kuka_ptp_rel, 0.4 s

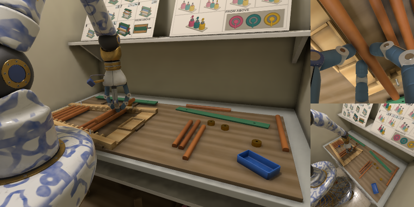R joints -6 29 5 114 -5 36 -15, 471 71 885, 0 -1 -100, 87 50 0, 21, tips 0 -19 146, 18 10 147, -14 7 146. Torso joints 539. Base. Camera -128 -398 1147, 84 43 -32, 44 -90 -5

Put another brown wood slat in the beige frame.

PTP_REL {A1 -1.80, A2 2.99, A3 -0.41, A4 1.23, A5 -0.63, A6 -4.22, A7 2.04}
GRIP(17.3)
